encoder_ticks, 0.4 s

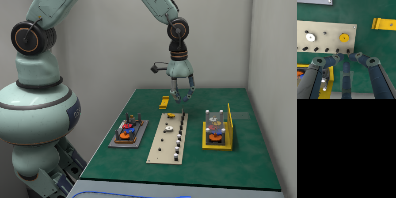R joints 4 35 103 0 35 -58, 483 -33 78, -1 0 -100, 58 81 -1, 14, tips 0 -15 147, 13 8 146, -13 7 147. Torso joints 291. Base. Camera 426 -980 475, -6 92 -38, 100 3 -8
2090,2445,3224,2051,2449,1385,14,0,-15,147,13,8,146,-13,7,147,291,0,0,2048

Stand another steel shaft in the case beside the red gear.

2083,2464,3209,2052,2439,1386,15,0,-15,147,13,8,147,-14,7,147,291,0,0,2048
